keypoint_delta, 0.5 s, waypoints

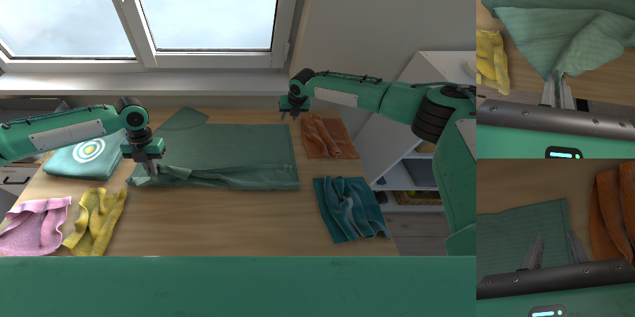R 215 597 641, 0 97 26, 100 0 0, 40. L -279 560 345, -1 96 -27, 100 0 -1, 5. Base. Head 0 54. Camera 1461, 0 81 58, 100 0 0

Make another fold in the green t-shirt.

R500500500 L500498488496500503505500502 B500500500
